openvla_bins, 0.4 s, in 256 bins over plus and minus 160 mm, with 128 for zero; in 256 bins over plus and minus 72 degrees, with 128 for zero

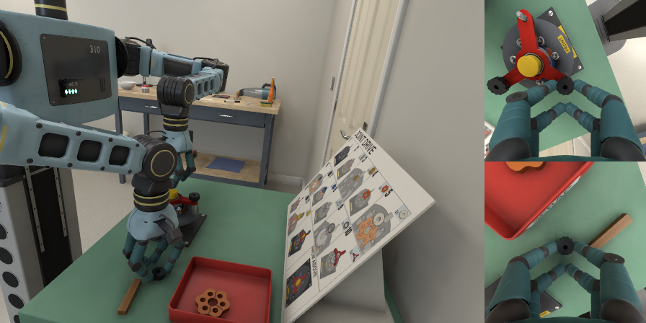R -170 200 537, -8 93 35, -74 17 -65, 20, tips 19 -18 131, 19 19 131, -19 7 127, -19 -7 127. L -173 45 724, -9 94 34, -74 -29 61, 20, tips 19 18 130, 19 -18 131, -19 -6 126, -19 6 126. Base. Camera 403, 9 -94 -34

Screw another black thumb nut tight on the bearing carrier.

128 128 128 128 128 128 13 128 128 128 128 128 128 128 128 128 128 128 128 121 126 134 133 70 107 62 128 138 130 128 113 133 128 121 130 128 134 129 128 128 128
